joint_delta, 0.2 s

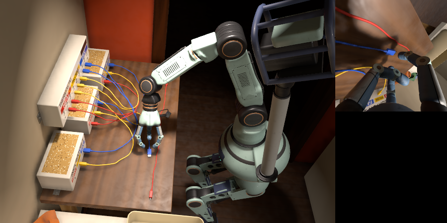R joints -4 9 116 39 52 -119, 382 152 43, -4 51 -86, -7 86 51, 38, tips 0 29 103, 23 13 147, -23 13 147. Torso joints 148. Base. Camera 345 938 1129, -2 -67 -74, -100 -5 7

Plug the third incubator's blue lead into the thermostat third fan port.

R501513507509487479499t500500500i500500500m500500500 B500500500
